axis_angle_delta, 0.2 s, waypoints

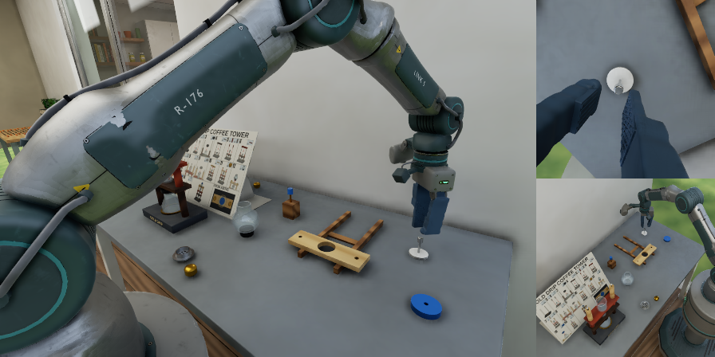R 631 -313 82, -1 0 -100, 86 51 -1, 27. Base. Camera -23 -320 423, 79 51 -34, 52 -85 -7

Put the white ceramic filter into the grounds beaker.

position: 0.0 0.2 0.0; rotation: -0.47 -0.19 -0.86 0.1
base: 0.0 0.0 0.0
